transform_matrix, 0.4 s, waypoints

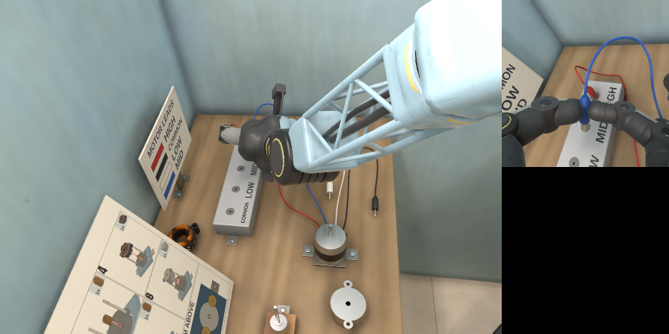R 906 82 131, 68 -48 -55, -72 -56 -41, 4, tips 0 -15 157, 30 95 177, 0 12 159, -30 97 176. Camera 522 577 725, 43 -52 -74, -85 -50 -13
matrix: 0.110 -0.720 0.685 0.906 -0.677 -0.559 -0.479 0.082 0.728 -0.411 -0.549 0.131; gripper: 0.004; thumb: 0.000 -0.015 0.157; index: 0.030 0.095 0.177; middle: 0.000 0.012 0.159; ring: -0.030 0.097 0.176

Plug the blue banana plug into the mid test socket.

matrix: 0.205 -0.649 0.733 0.925 -0.330 -0.751 -0.572 0.095 0.921 -0.125 -0.368 0.121; gripper: 0.000; thumb: 0.000 0.003 0.146; middle: 0.000 -0.017 0.139; ring: -0.030 0.096 0.176
